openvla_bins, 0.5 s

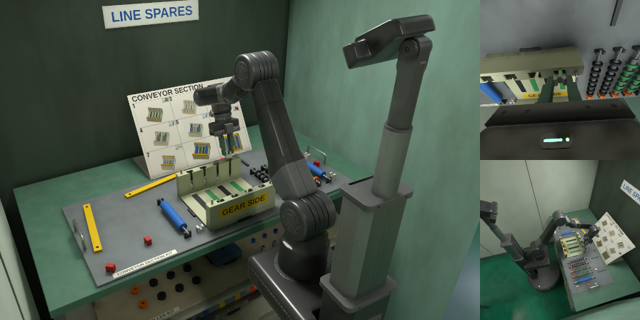R -48 -34 1558, 13 95 27, 84 -25 49, 23. Base. Camera 873, 1 -87 -49

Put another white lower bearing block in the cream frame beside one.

128 136 133 141 124 134 0 128 128 128
